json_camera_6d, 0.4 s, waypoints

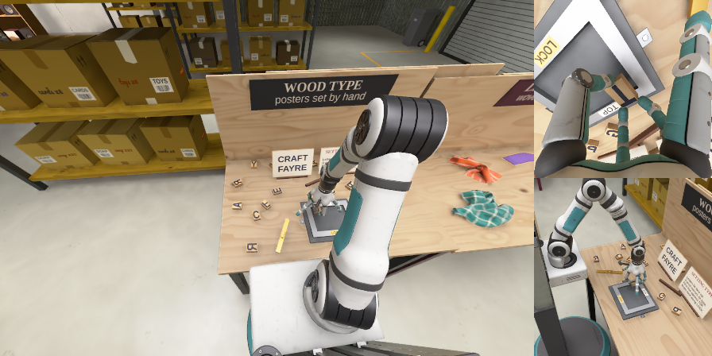R 250 143 881, 0 65 76, -9 -76 64, 51, tips 0 -33 147, 107 -34 135, 20 27 147, -19 28 147, -102 -33 138. Base. Camera 835, 0 -64 -77
{"arm": {"position": [0.250, 0.143, 0.881], "rotation": [-0.996, 0.070, -0.061, -0.093, -0.759, 0.645], "gripper": 0.051, "thumb": [0.000, -0.033, 0.147], "index": [0.107, -0.034, 0.135], "middle": [0.020, 0.027, 0.147], "ring": [-0.019, 0.028, 0.147], "little": [-0.102, -0.033, 0.138]}, "base": [0.000, 0.000, 0.000]}

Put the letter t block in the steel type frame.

{"arm": {"position": [0.249, 0.153, 0.892], "rotation": [-0.996, 0.070, -0.061, -0.093, -0.759, 0.644], "gripper": 0.036, "thumb": [0.000, -0.028, 0.145], "index": [0.107, -0.034, 0.135], "middle": [0.018, 0.024, 0.145], "ring": [-0.017, 0.024, 0.146], "little": [-0.102, -0.034, 0.138]}, "base": [0.000, 0.000, 0.000]}
